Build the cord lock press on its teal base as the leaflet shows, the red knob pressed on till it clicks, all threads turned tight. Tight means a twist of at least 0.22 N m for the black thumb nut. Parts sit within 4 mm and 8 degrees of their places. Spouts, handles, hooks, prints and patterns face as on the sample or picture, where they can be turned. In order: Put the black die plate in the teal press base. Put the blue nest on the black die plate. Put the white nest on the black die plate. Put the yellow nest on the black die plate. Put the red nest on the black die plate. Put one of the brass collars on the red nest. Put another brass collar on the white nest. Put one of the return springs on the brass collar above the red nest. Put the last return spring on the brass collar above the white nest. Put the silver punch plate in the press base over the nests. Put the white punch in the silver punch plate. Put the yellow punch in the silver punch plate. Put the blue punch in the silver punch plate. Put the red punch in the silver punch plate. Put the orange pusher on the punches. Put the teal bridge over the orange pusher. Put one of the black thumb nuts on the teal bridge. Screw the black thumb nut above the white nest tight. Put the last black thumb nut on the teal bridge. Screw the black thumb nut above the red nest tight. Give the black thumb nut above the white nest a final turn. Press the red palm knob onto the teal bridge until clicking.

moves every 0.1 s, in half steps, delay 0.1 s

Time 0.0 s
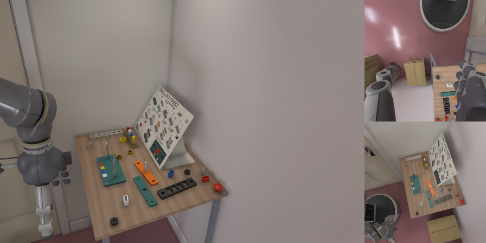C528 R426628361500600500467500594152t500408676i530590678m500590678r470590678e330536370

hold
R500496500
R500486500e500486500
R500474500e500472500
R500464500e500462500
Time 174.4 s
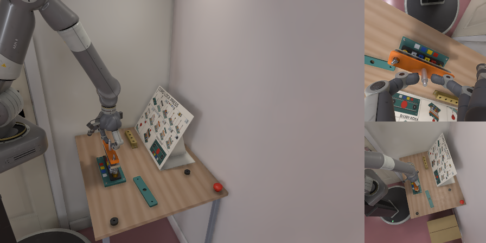C528 R433653472496600505425494566025t500475657i530622659m500523660r470622659e393502435

R521456498499520502500i500501499
R535472494499534504500
R548496486497546503500m500501500
R553514477497554501500r500505496
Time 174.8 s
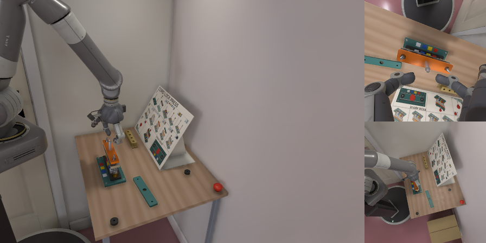C528 R438644472496600505437493577045t500465658i530624657m500533660r470621660e387500434

R556530469497560501500
R556542463496564501500r500502498
R555552458496566501500
R552554455496566499500
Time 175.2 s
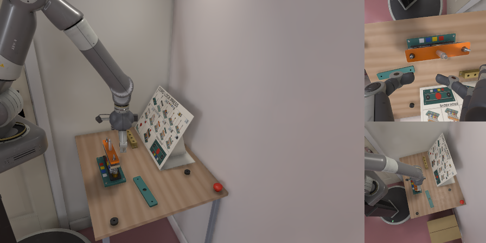C528 R450650465496600505477495597046t500464658i530624657m500534660r470625657e397504435

R552556455496566499500
R550558455496566499500
R550558455497564497500
R550558455497564497500
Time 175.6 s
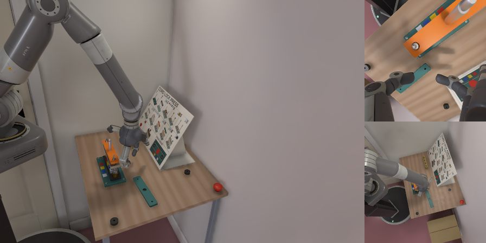C528 R462662455497600503528498596046t500464658i530624657m500534660r470625657e410511438

R550558455497564497500
R549556457497560497500
R540546464499552497500
R530536472499542497500
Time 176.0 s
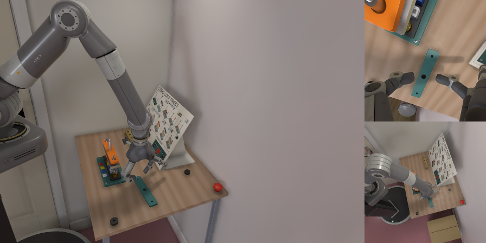C528 R473675445500600501570499572046t500464658i530624657m500534660r470625657e422521440

R521524479499528496500
R514514488499516497500
hold
R500502500501502498500
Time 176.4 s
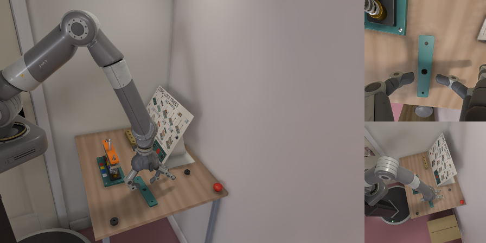C528 R478681441501600501585499553046t500464658i530624657m500534660r470625657e427527441

hold
hold
R498508499
R498518499
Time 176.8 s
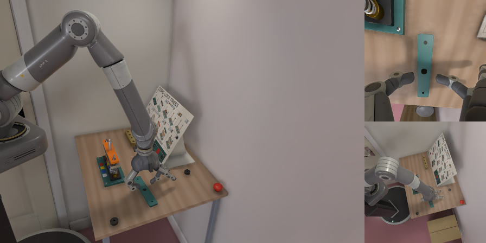C528 R478681440502600501585498552046t500464658i530624657m500534660r470625657e427527441

R500526500
R500530500500498500500
R500526500
R500518500t500503500m500496500
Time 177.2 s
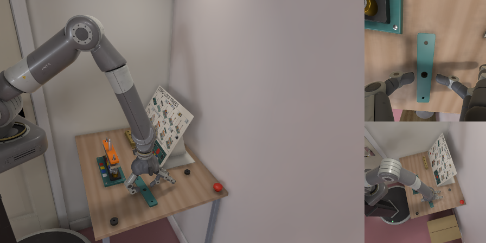C528 R478687440502600501585498553046t500464658i530624657m500534660r470625657e430530441

R499512502t500511500m500488500
R499506502
Rt500505500m500495500
Rt500500499m500497499
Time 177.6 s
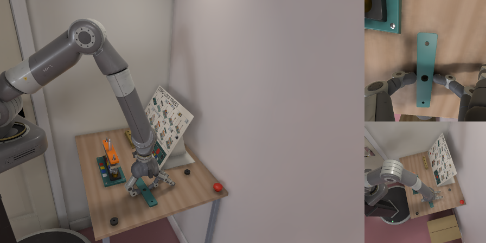C528 R478689440501600501585499553033t500470658i530624657m500526660r470625657e432532441

Rt500504497i500495505m500490495r500495504
Rt500509496i500493506m500483492r500493506
R500504500t500511496i500493506m500482491r500493506
Rt500512496i500492506m500481491r500492506
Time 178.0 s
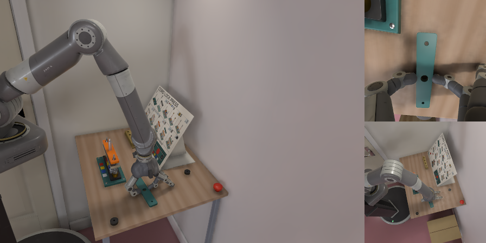C528 R478689440501600501585499553031t500470657i530620661m500524659r470620661e432532441

Ri500492506m500482492r500492506
Ri500492506r500492506
R498502499i500492506r500492505
R498494499i500492505r500492505
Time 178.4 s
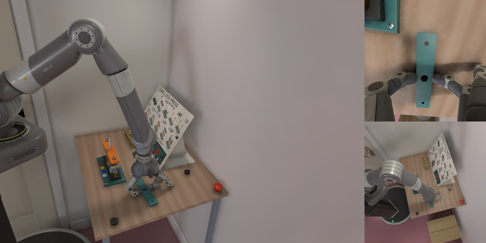C528 R478689441503600501585497553030t500471657i530615665m500524659r470615665e432532440

R496482499i500492505r500492505
R493460502i500492505r500492505
R488436511499502502500i500492505r500492505
R471418525499504502500i500492505r500492505
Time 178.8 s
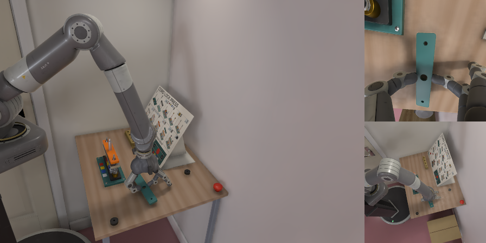C528 R477683441502600501585498553029t500471658i530606671m500523659r470606671e429529440

R455410538499504502500r500492504
R445408548499506502500
R438410552499508504500
R433416554499508504500t500512494r500497501
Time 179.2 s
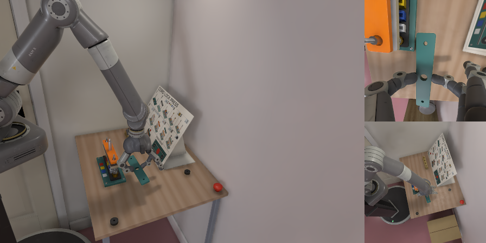C528 R467664450502600501587498549029t500471658i530600675m500523659r470597675e413515444

R432420558499506502500
R425424558497506501500
R421430557
R421446553
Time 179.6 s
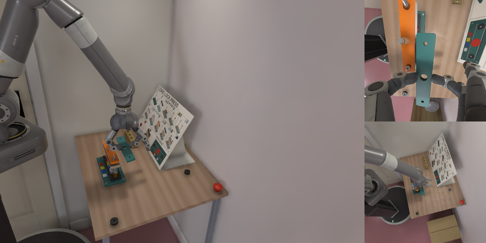C528 R451646462501600500589499545029t500471658i530599675m500523659r470594676e391503446

R423464545
R436486537
R454506527499500502500
R474518515
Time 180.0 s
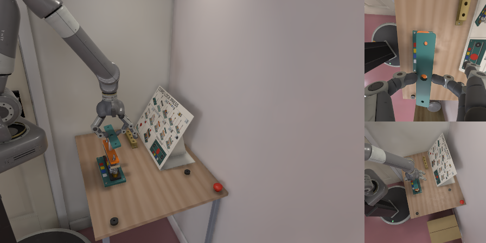C528 R436640471501600499589499545029t500471658i530599675m500523659r470594676e377498442

R492520506499500502500
R498514499
hold
hold
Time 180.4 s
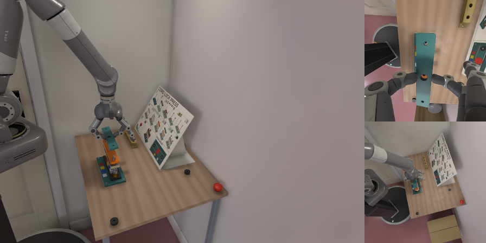C528 R434644472500600499589500545029t500471658i530599675m500523659r470594676e378498444

hold
hold
R502500501499500504500
R502500501496500507500
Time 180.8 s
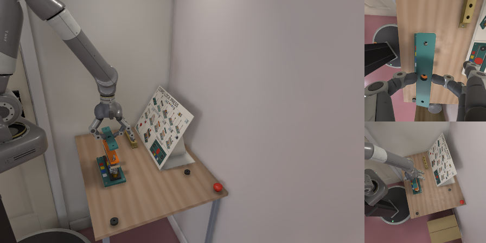C528 R434644472500600499589501545029t500471658i530599675m500523659r470594676e378498444

R502500501496500507500
R502500501498500508500
R500500500497500510500
R500500500495500509500
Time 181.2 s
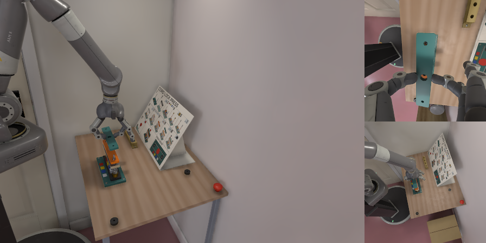C528 R434644472494600496589507545029t500471658i530599675m500523659r470594676e381500446

R502502501496500507500
R502500501498500508500
R500500500497500510500
R500502500496500507500
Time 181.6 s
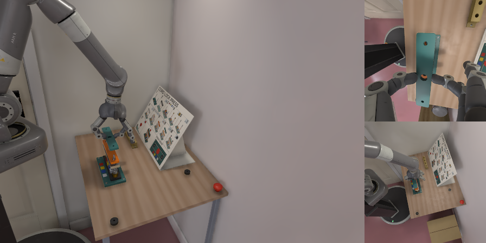C528 R434644472487599494588514545029t500471658i530599675m500523659r470594676e384501448

R502506501497500503500m500484493
R500508500
R500510500
R500510500
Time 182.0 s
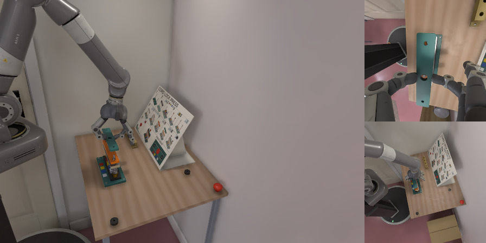C528 R434646472485598492588517544029t500471658i530599675m500523660r470594676e387502451

R498510499
R498510499
R501510498
R500510500
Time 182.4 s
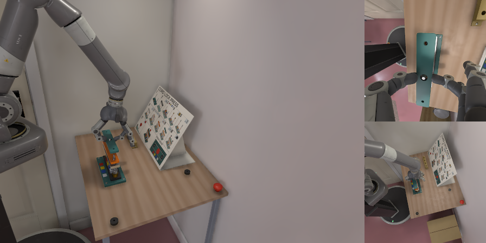C528 R434648472485599492588517544029t500471658i530599675m500524660r470594676e388503452

R500510500
R500510500
R500510500
R500510500
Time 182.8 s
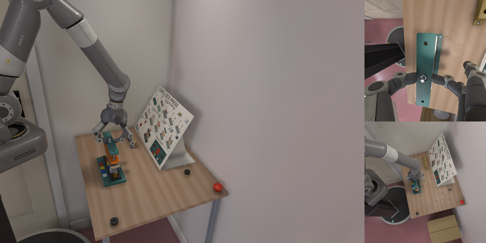C528 R434651472485599492588517544029t500471658i530599675m500524660r470594676e390504453

R500510500
R500508500
R500508500
R500510500
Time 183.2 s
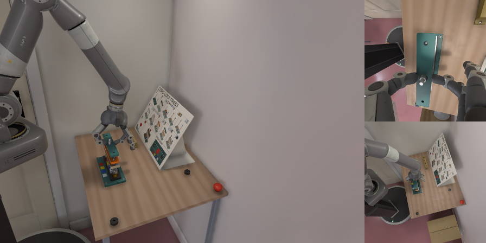C528 R434653472485598492588517544029t500471658i530599675m500524660r470594676e391505454

R500510500
R500510500
R500510500
R500510500
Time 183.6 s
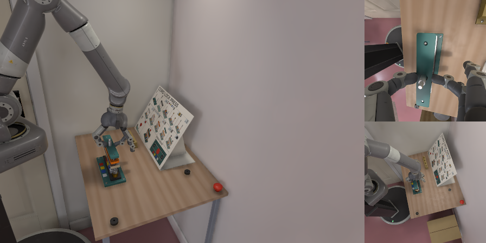C528 R434655472485598492588517544029t500471658i530599675m500524660r470594676e393506455

hold
hold
hold
R500502500t500506497m500491497
Rt500499500m500499500
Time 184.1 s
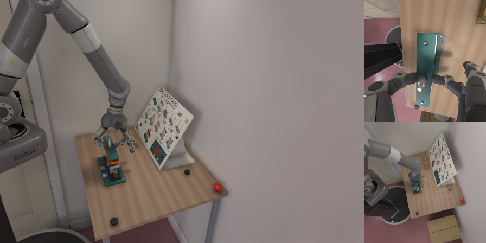C528 R434656472485599492588517544029t500471658i530599675m500524660r470594676e394507456

Rt500498500m500501500
Rt500497500m500503500
Rt500496500m500505500
Rt500493500i500507496m500509500r500509496
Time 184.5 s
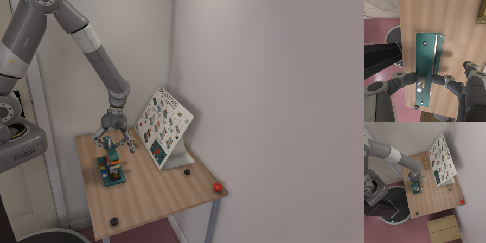C528 R434657472485599492588517544032t500469658i530599675m500525660r470594676e394507456

Rt500495500i500514491r500517491
Rt500497500i500515491r500517490
Ri500514490r500516489
R500490500i500512490r500514490
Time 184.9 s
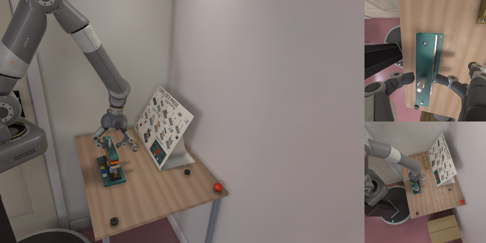C528 R434657472485599492588517544045t500464658i530611668m500533660r470608669e394507456

R501478498t500503500i500510491m500497500r500512491
R502466492t500501500i500506495m500497499
R504460480t500505499i500498502m500491497r500498502
R511468457501502498500t500503500i500501499m500499500r500501499
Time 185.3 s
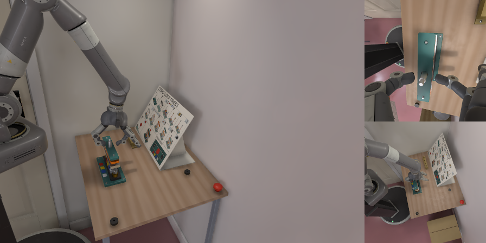C528 R435652472485599492588517544043t500465658i530623658m500531660r470623658e391505454

R517484432501504496500t500502500
R526500410504504495500
R530514396504504493500r500503497
R530528390502502492500
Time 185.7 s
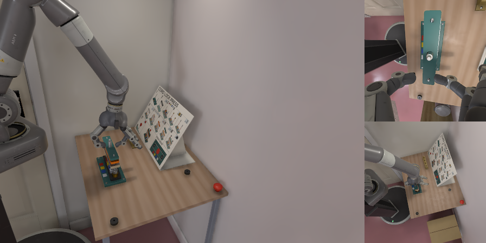C528 R438648458488599494589514543039t500468658i530624657m500530660r470622660e388502446

R530540392502502492500
R530550396502500492500r500504496
R529556400502498492500
R528560402502498492500
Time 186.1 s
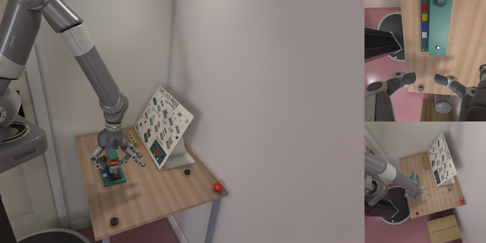C528 R445657434493600497590508542039t500468658i530624657m500530660r470622659e397504439

R527562401503498490500
R526562403503498490500
R526558410502498492500
R521550425502498494500
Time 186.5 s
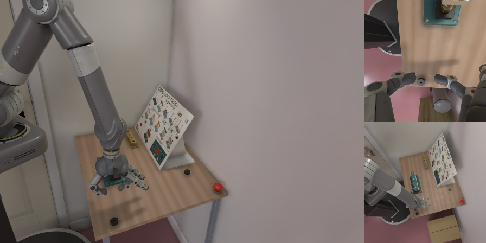C528 R451670413498600500590502544039t500468658i530624657m500530660r470622659e412512427

R518540441502498494500
R511526459
R506514475499500496500
R503506490
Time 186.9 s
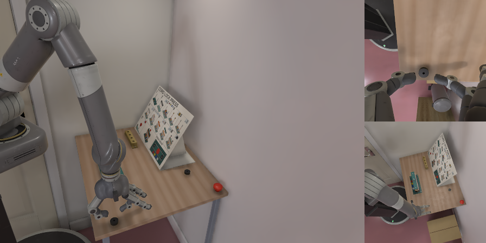C528 R455680399501600501589499545039t500468658i530624657m500530660r470622659e420519414

hold
hold
hold
R500510500
R500520500
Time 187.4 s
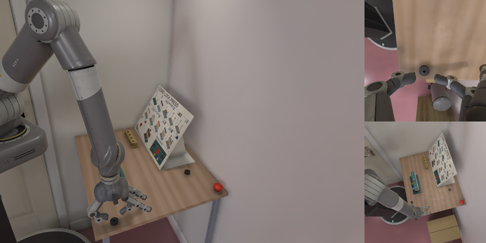C528 R456680398503600501589497545039t500468658i530624657m500530660r470622659e420520412

R500530500
R500532500
R500528500
R500520500t500505500m500496500r500503497
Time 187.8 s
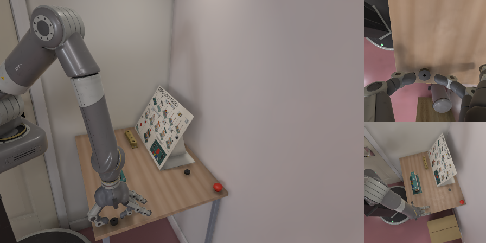C528 R456686398502600501589498545039t500468658i530624657m500530660r470622659e424524410

R498512499t500512500m500488500
R500504500t500502499i500499501m500497499r500502498
R500502500t500504498i500496504m500494497r500499500
Rt500506497i500493506m500491495r500496503
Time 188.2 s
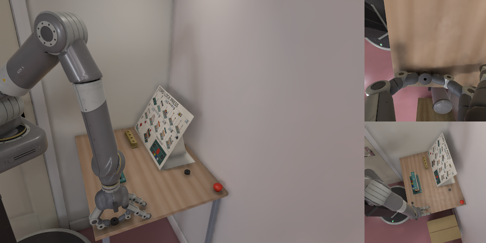C528 R456689397502600501589498545026t500474658i530624657m500524660r470621660e426526409

Ri500492506m500489495r500494505
Rt500507498i500492506m500490497r500494504
Rt500507498i500492506m500490497r500494504
Rt500508497i500492505r500494504
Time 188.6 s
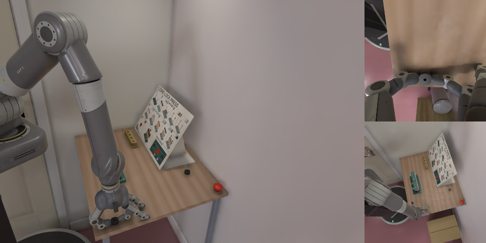C528 R456689398503600501589497545023t500475657i530616664m500522658r470615665e426526409

Rt500508497i500492505m500488496r500492505
Rt500508497i500492505m500488495r500492505
R498502499i500492505r500492505
R498494499i500492505r500492505
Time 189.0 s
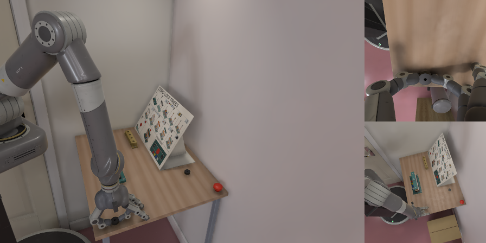C528 R456689398504600501589496545023t500476657i530611667m500522659r470611668e425526408

R497480501i500492505m500487494r500492505
R496460507499498504500i500492505r500492505
R496440520499494502500i500491504r500494503
R490426545499488502500i500492504
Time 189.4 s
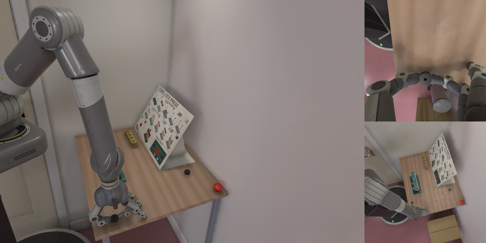C528 R455684398503600501589497545023t500476657i530603672m500522659r470603673e422522410

R483420568499482502500
R480422584500478500500r500497501
R480426590500476500500
R479430594499476502500r500496501
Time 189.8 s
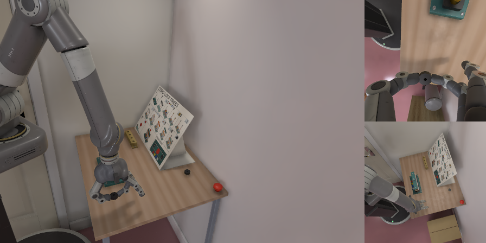C528 R452667412503600501583497556023t500476657i530595676m500522659r470598675e408509422

R478430596499476502500
R477432595500474500500
R478436596502474501500
R480444592501476503500
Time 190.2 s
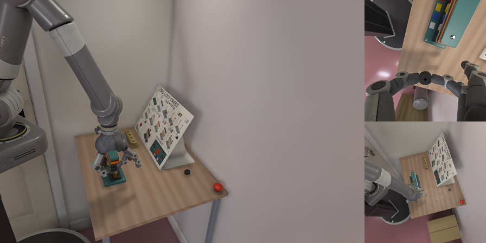C528 R448652432503600501571497571023t500476657i530595676m500522659r470594676e390501431

R481456586501478503500
R484478571502482501500
R488498553500486500500
R494512532
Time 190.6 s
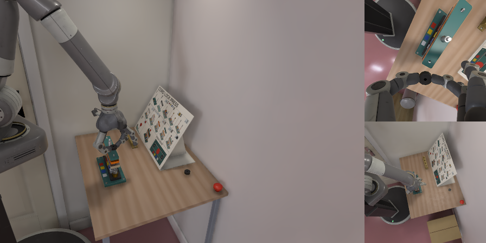C528 R443643451503600502558497581023t500476657i530595676m500522659r470594676e380498434

R498518514502496501500
R499514504502498501500
hold
hold
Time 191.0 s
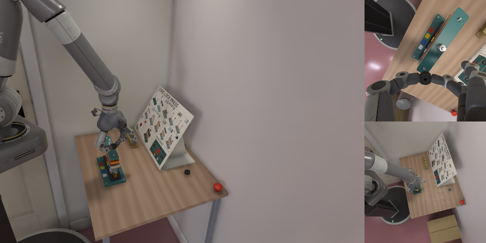C528 R442645455502600502555497584023t500476657i530595676m500522659r470594676e383498436

hold
R501510498
R499520497
R498528499
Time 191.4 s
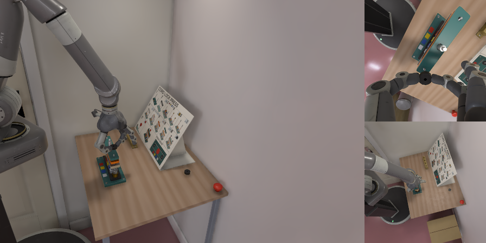C528 R442647455502600502555497584023t500476657i530595676m500522659r470594676e383499436

R498530499
R500526500
R500520500
R500512500
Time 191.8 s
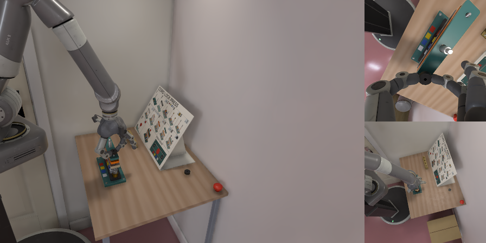C528 R442653455502600502555497584023t500476657i530595676m500522659r470594676e389501438

R500506500
R500502500
hold
hold
R500502500500526500500
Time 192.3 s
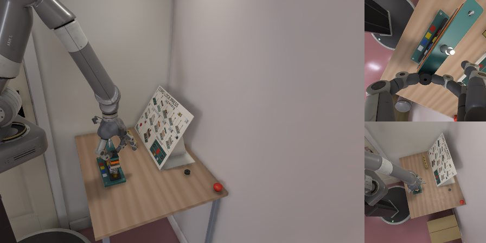C528 R442654455502600502555497584023t500476657i530595676m500522659r470594676e390501438

R500502500500556500500
R500502500500580500500
R500502500500592500500
R500502500500578500500
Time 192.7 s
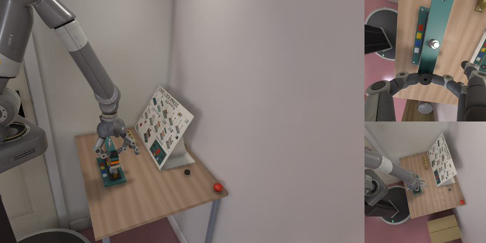C528 R442654455503600501586497551022t500476657i530595676m500522659r470594676e389501441

R500502500500554500500t500505498m500490496
R500502500500528500500t500502500m500496499
Rt500499500m500501500
Rt500498500m500502500
